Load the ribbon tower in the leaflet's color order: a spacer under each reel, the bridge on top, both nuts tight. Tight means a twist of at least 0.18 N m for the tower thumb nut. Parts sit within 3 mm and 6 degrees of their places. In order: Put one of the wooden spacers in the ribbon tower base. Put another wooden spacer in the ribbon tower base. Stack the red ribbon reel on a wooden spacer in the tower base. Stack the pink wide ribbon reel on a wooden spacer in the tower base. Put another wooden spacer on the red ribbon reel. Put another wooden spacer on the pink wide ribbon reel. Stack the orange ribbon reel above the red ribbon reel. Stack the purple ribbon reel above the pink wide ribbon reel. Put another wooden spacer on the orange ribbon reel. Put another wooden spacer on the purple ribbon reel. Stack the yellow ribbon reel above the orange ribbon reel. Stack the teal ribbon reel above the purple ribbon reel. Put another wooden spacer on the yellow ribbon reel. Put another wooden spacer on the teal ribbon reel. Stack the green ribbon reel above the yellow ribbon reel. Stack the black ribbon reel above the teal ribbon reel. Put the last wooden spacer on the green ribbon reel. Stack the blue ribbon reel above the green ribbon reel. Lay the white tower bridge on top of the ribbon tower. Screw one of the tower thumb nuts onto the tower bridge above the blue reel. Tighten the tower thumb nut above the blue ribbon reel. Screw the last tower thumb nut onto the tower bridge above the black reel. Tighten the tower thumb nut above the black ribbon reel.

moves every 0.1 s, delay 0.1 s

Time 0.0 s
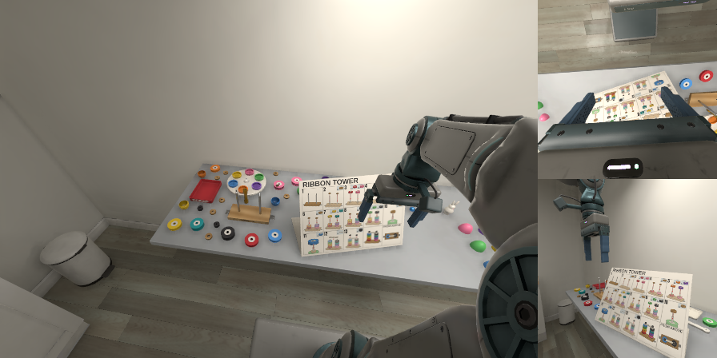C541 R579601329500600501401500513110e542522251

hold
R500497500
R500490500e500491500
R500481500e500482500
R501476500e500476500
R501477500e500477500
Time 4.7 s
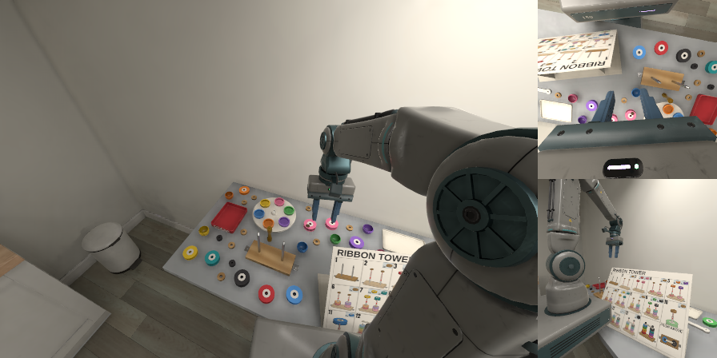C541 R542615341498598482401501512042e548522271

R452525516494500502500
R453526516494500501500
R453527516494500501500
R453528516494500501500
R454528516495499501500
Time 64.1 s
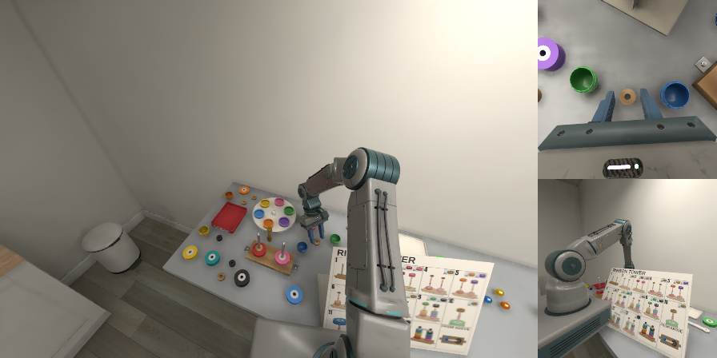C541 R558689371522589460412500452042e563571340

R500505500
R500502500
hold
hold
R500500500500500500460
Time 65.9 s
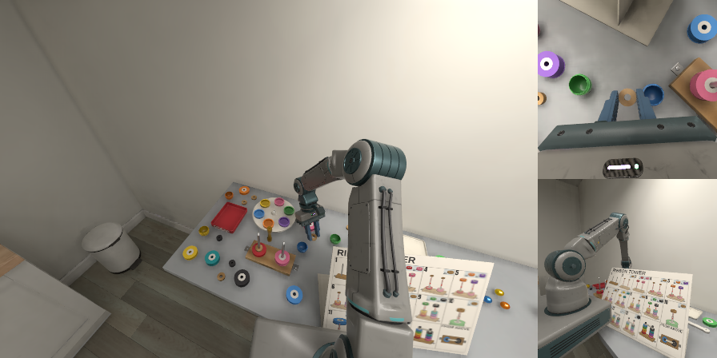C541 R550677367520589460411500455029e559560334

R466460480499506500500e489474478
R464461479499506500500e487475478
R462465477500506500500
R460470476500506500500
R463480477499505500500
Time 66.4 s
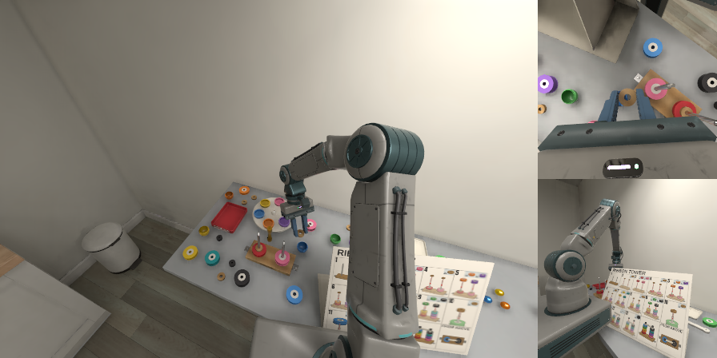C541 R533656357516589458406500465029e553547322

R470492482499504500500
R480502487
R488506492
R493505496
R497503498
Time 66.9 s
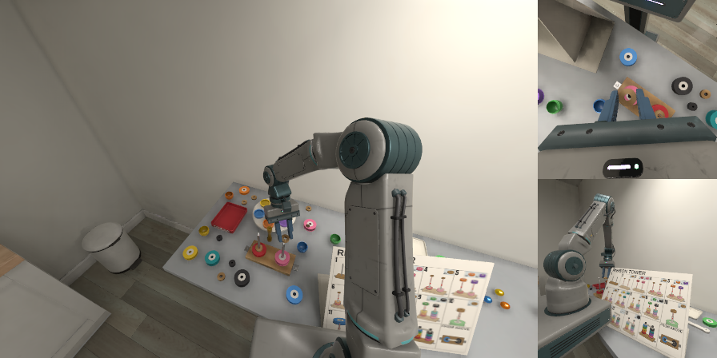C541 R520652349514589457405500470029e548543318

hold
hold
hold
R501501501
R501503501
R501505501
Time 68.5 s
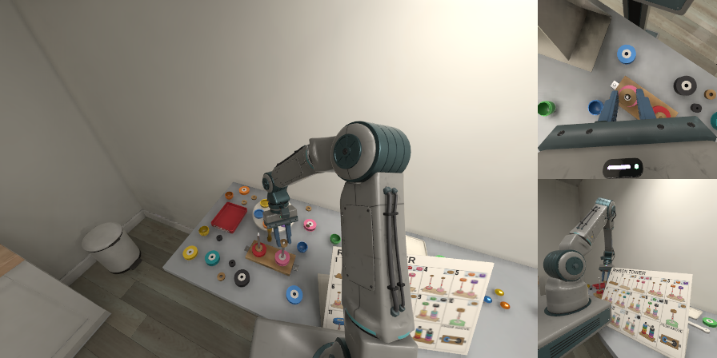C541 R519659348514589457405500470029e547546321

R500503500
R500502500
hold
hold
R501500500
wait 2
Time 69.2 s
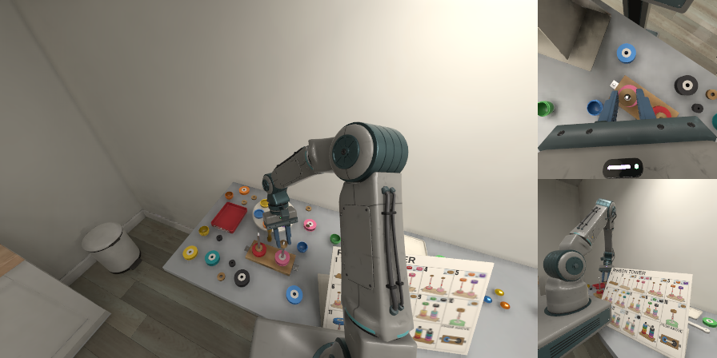C541 R519660348514589457405500470029e547547322

hold
R500509500
R500519500
R500530500
R499536500
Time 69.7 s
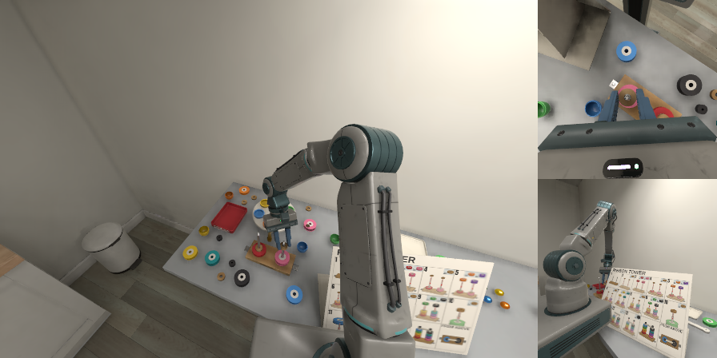C541 R519665348514589456405500470029e547548324

R500536499
R500532500
R500523500
R500515500
R500507500
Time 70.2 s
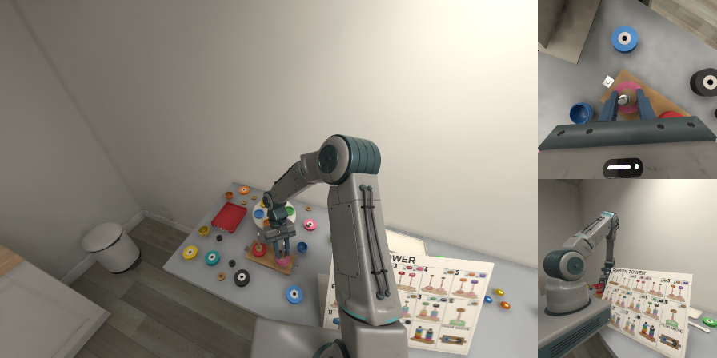C541 R519681348514589456405500470029e545558333

hold
hold
R500501500500500500540
R500501500500500500540
R500500500500500500524
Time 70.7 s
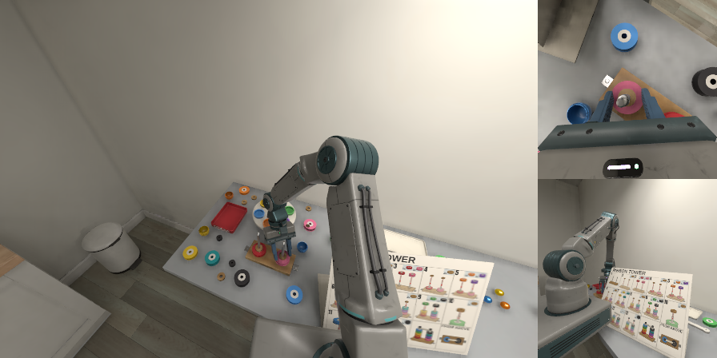C541 R519682349514589457405500470062e544559334

hold
hold
hold
R500494500
R500484500e506491493
R499472502500499500500
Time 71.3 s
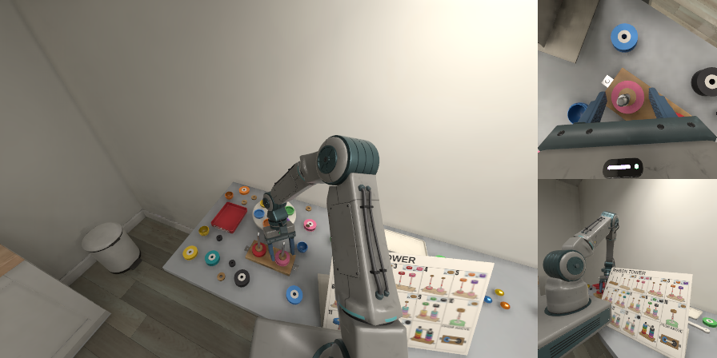C541 R519680348514589457405500470070e545559333

R498461506500496500500
R494458513499491500500
R491462520498485499500
R488471526497481499500
R487480529498480499500
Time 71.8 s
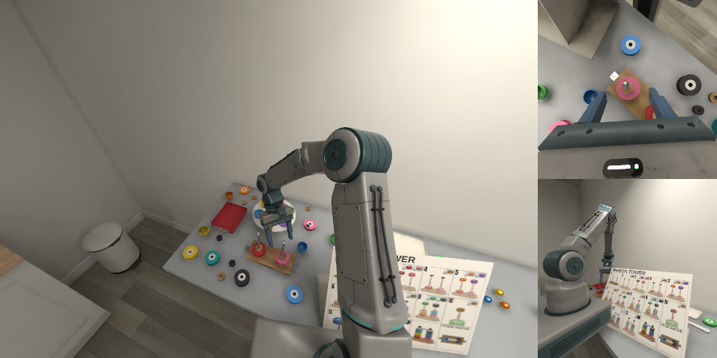C541 R516662354521588458410500456070e545551327

R487487529498479499500
R487491529498479498500
R487494529498479498500
R487497529498480498500
R487499529499480498500
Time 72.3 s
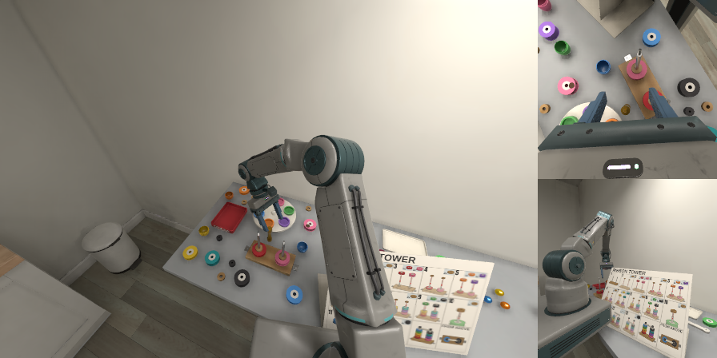C541 R509656369537586465432500427070e537558332

R487500529499479498500
R487501529499479498500
R487502529499479498500
R488503529499480498500
R487504528500480498500
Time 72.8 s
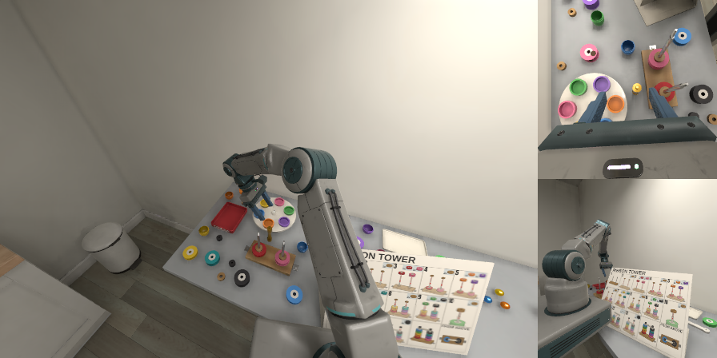C541 R503656384550584479462500408070e527567337

R487505528500479498500
R487505529500479498500
R487506529500479498500
R488507529501480498500
R488507529501479497500
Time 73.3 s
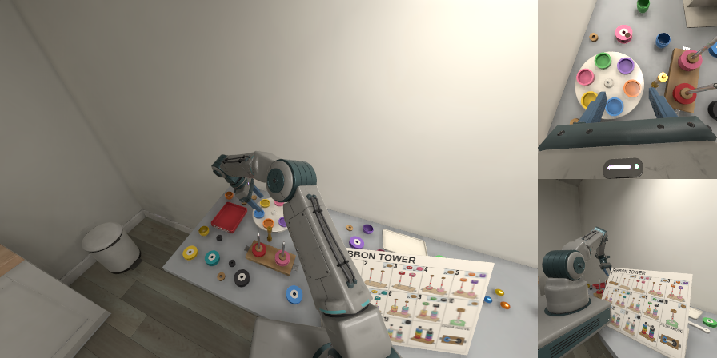C541 R496659398558582498497499400070e518577339

R488507529501479497500
R487508529501479498500
R487509528501480498500
R487509528501479498500
R487509529501479498500e496514503
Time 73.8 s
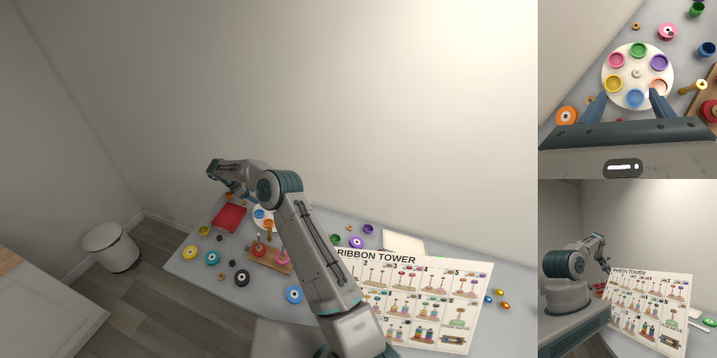C541 R490663413558579519532500405070e511585340

R487510529501479499500
R488510529502480499500
R487510529502479499500
R487511529502479498500
R487512529502479499500
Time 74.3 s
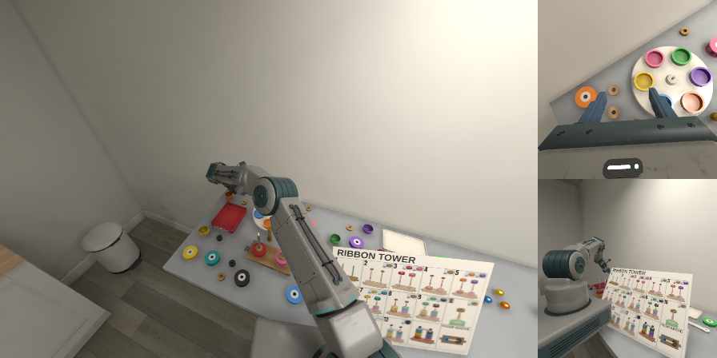C541 R483667427550577541564500423070e509592342

R487512529502479499500
R488512529502479499500
R488513529503480499500
R488514530503480500500
R487514530503479500500
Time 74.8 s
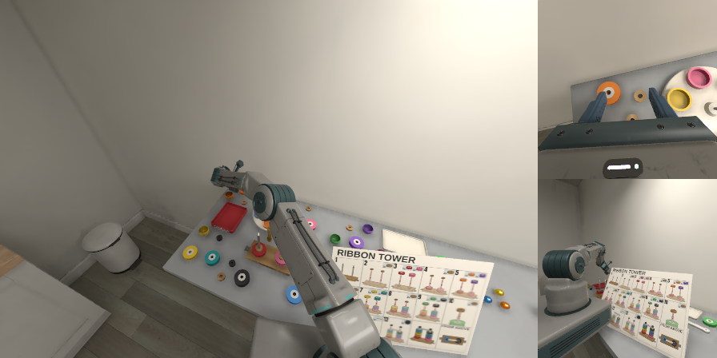C541 R476674442534573559587499450070e509599343

R488514528502480500500
R489515526502481500500
R491513521502486501500
R495510513501491501500
R498505506501496501500
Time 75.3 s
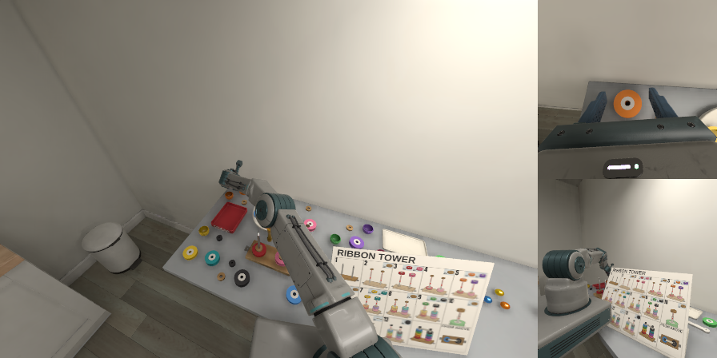C541 R471681454516571568598500478070e510611345

R500502502
hold
R500500500500500500500
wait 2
R501507499
R501514497
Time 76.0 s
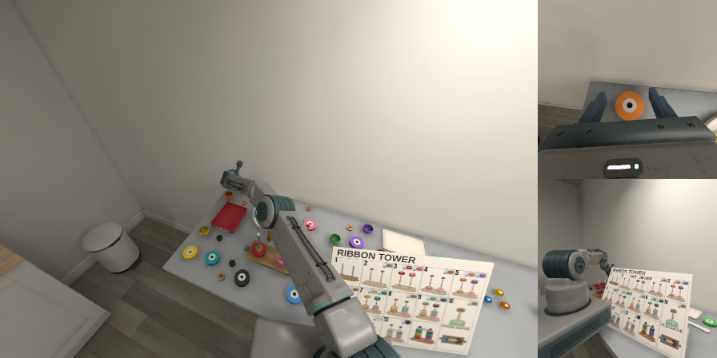C541 R471681455514571569598500480070e510613346

R501520496
R500519497
R500517498
R500512499
R501505500
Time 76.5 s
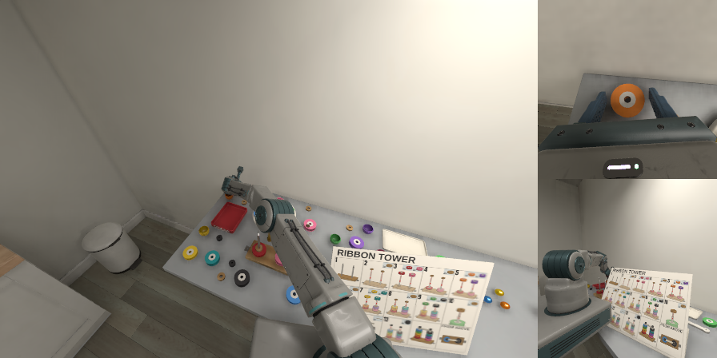C541 R471690454514571569598500480070e509617345

hold
hold
R500500500
hold
R500500500500500500460
R500500500500500500460
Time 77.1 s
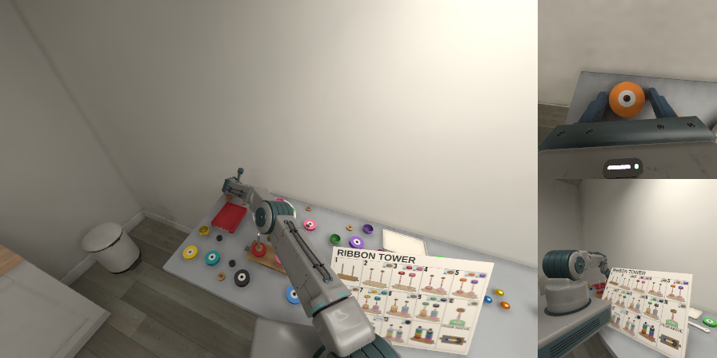C541 R471691454514571569598500480067e509618345

R500500499500500500460
R500500499500500500490
R500500500500500500490
R500500500500500500490
R500497500
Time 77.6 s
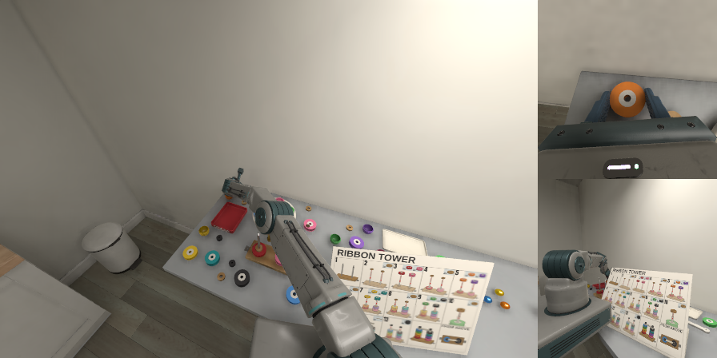C541 R471691454514571569598500480057e509618345

R500491499
R503484493500503500500
R508478480500508500500e507461502
R512475467500514500500
R516474459500518500500
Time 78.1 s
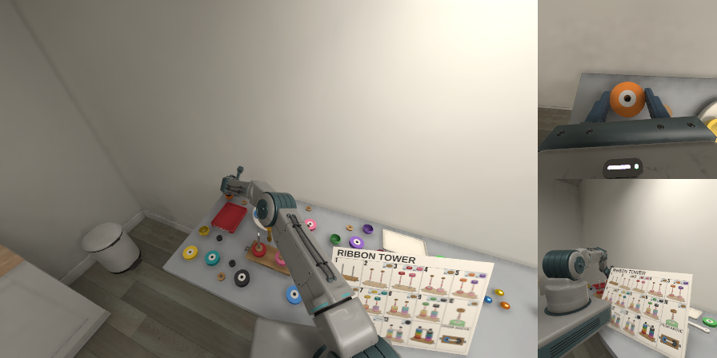C541 R472686451517571569597500476057e511609345

R518474455500520500500
R518475453499520499500
R518476453499521499500
R518477453499521499500
R518477453500521500500e502470488
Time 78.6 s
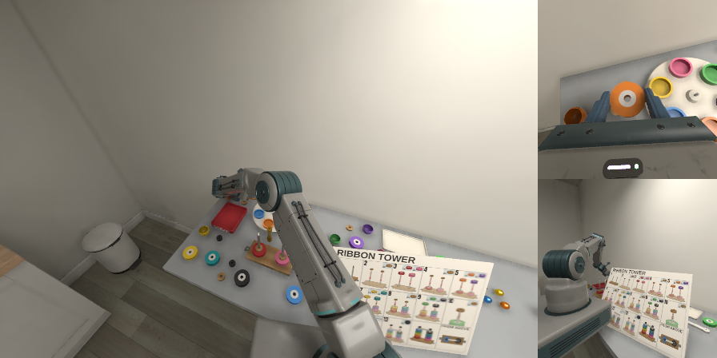C541 R481673427540571559582501443057e511586340

R518477453500521500500e504472488
R518479453499521500500e503475488
R517480453499520499500e502476488
R517480453499520499500
R517480453499521500500
